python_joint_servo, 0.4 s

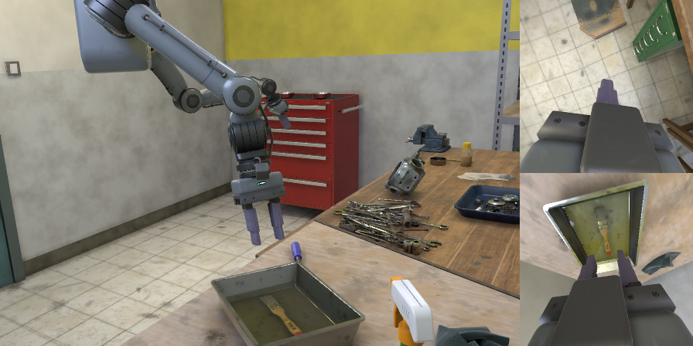R joints 22 90 -61 89 -44 -13 -13, 314 -673 961, 11 -24 -97, 98 21 6, 39. L joints 25 15 18 71 -10 -69 4, 636 513 1000, 45 21 -87, 29 -95 -8, 0. Torso joints 596. Base. Camera 155 -1563 1317, 16 96 -24, 98 -18 -4
right.servo_j([0.381, 1.573, -1.068, 1.551, -0.767, -0.221, -0.234])
right.gripper.move(0.039)
left.servo_j([0.433, 0.260, 0.318, 1.233, -0.166, -1.196, 0.071])
left.gripper.move(0.000)
torso.move(0.596)
base.move(0.000, 0.000, 0.000)

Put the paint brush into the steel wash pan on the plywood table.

finish()
